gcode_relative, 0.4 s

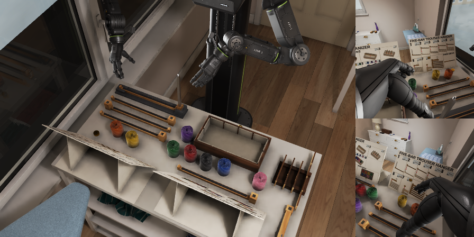R 504 -228 309, -1 47 -88, 100 1 0, 81, tips 13 -11 103, 20 89 104, 5 90 105, -9 34 55, -18 33 50. L 419 65 330, 6 -61 -79, -99 -10 1, 81, tips 13 10 103, 18 -89 104, 3 -90 105, -11 -90 102, -24 -88 86. Base. Camera 1419 540 1463, -53 -31 -79, -46 89 -4

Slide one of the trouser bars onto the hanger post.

T1 G91 G1 X-0.4 Y0.1 Z0.1
T2 G91 G1 X-4.8 Y-5.1 Z-4.3 A0.9 B0.0 C-1.8 S80.6
